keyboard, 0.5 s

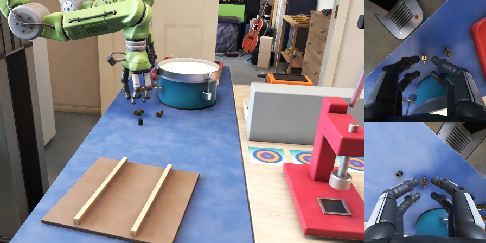R -126 396 1090, 0 100 1, -51 -1 86, 22, tips 18 -19 147, 18 19 146, -18 19 146, -18 -19 146. L -136 372 1328, 0 100 1, 70 -1 71, 23, tips 18 20 146, 18 -19 147, -18 -19 147, -18 19 147. Base. Camera 459, 2 40 92, 100 -4 0

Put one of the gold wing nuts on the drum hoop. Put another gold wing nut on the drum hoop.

R> f14 s1 L> a1 f34 q2
